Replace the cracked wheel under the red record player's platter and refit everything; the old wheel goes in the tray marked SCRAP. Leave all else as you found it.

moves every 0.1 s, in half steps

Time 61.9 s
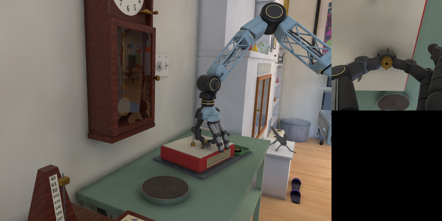C511 R550591536500600500575500433020t500477657i530595676m500520660r470602673e628446573

R501498502500484500500t500499500m500501500r500502499
hold
R500498500500508500500t500499500
R500498500500536500500t500499500m500501500
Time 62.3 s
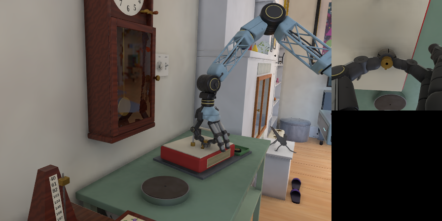C511 R550591536500600500574500432023t500476657i530596675m500522661r470604672e628446574

R500500500500564500500t500497499m500503499
R502500499500586500500t500497500
R501500502500598500500t500498500i500508496r500506496
R500500500502602499500t500499501i500517491m500501500r500513491
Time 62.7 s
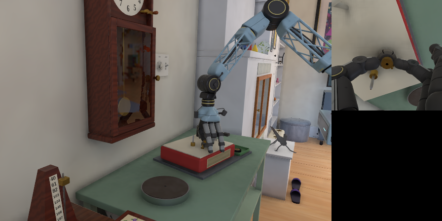C511 R550591536500600499520499402028t500473657i530600674m500525660r470607670e627442566

R500500500502602499500i500520488r500514490
R502500499502602499500i500516489r500513490
R503498501502604499500i500512490r500509493
R500500500502606499500i500508493r500506495
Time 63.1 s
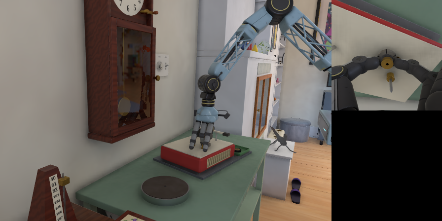C511 R550591536500600500448500415029t500473658i530620661m500525660r470623659e626438555

R500500500502606499500i500506495
R500500500502600499500t500504500m500497500r500501499
R500498500503590501500t500505500m500495500
R500500500501564502500
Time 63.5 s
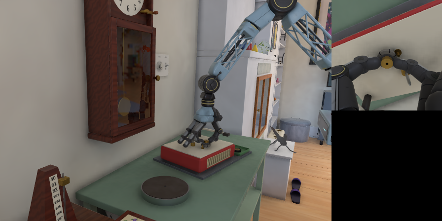C511 R550591536500600500405500467023t500476658i530625657m500522660r470623659e624435544

R502498499500530500500t500504500m500495500
R503500501500508500500t500499499m500498499
R501500502t500501498i500496504m500494497r500499500
R501500502500482500500t500503497i500493506m500491495r500495504
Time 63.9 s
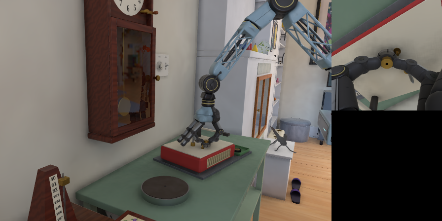C511 R550591536500600500403500474022t500476657i530623658m500521660r470621661e624434542

R501500502500452500500t500504498i500493506r500492507
R501500502500424500500t500505498i500492506m500490496r500493505
R502498499498404501500i500492506r500495504
R502498499497394499500i500492506r500495503
